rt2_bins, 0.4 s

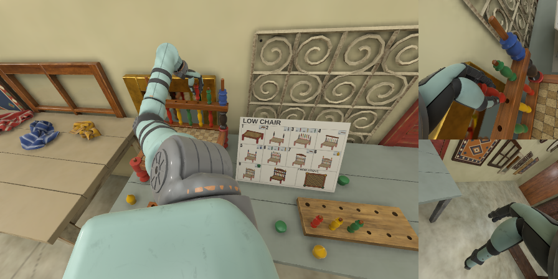R 534 -212 399, -1 0 -100, 100 0 -1, 81, tips 13 -10 103, 18 89 104, 3 90 105. L 67 796 338, 1 0 -100, -85 -53 -1, 13, tips 12 -28 105, 20 -53 105, 5 -53 105. Base. Head 81 43. Camera 41 85 712, 6 72 -69, 99 -15 -7

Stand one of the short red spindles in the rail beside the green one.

0 128 128 128 128 128 128 0 128 128 128 128 128 128 128 128 128 127 128 119 128 127 128 255 128 128 128 128 128 128 128 128 128 128 128 128 128 128
